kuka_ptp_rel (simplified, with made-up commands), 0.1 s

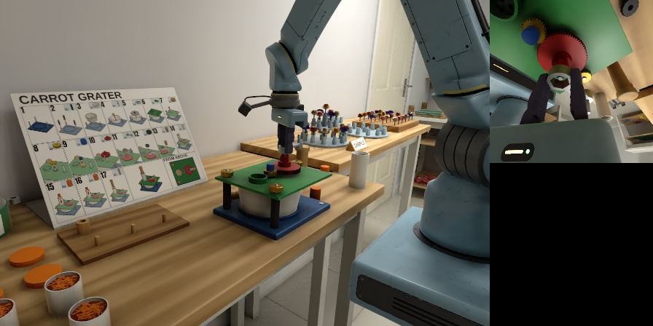R joints -55 26 -58 125 18 52 83, 437 61 154, 0 0 -100, 87 -50 0, 28. Torso joints 507. Camera -3 691 328, 64 -72 -28, -75 -67 2

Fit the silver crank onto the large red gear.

PTP_REL {A1 0.42, A2 0.31, A3 0.42, A4 0.17, A5 0.60, A6 -0.43, A7 -0.32}
GRIP(20.2)
